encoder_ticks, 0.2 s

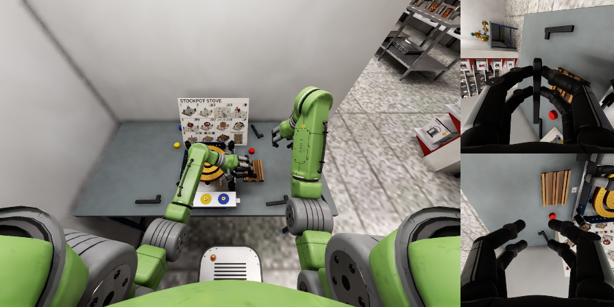R joints 4 -14 79 65 116 155 25, 530 -223 322, 26 1 -97, 6 100 3, 34, tips 18 -25 146, 18 25 146, -18 25 146, -18 -25 146. L joints -12 -20 64 52 85 -100 -39, 464 -88 189, 0 -83 -56, -16 56 -81, 5, tips 19 10 145, 18 -11 146, -18 -11 146, -18 10 146. Torso joints 829. Base. Head 0 55. Camera 104 0 845, 57 0 -82, 0 -100 0
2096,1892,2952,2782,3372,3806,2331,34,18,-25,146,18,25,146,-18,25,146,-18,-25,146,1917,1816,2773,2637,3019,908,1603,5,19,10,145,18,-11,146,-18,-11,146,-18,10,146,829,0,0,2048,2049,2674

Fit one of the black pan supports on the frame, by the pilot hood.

2094,1889,2960,2784,3355,3801,2332,33,18,-25,146,18,25,146,-18,25,146,-18,-25,146,1887,1790,2866,2631,2888,827,1825,0,19,-19,127,18,30,116,-18,30,115,-18,-32,115,829,0,0,2048,2049,2674
